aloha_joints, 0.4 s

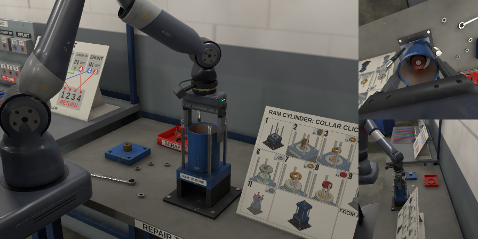R joints 39 35 89 0 56 -40, 405 -283 198, 0 0 -100, -1 100 0, 90. Torso joints 561. Base. Camera -528 -850 665, 77 53 -36, 57 -82 -2
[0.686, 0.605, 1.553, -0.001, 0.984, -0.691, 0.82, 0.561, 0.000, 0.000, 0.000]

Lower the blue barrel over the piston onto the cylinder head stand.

[0.686, 0.618, 1.562, -0.001, 0.961, -0.691, 0.69, 0.561, 0.000, 0.000, 0.000]
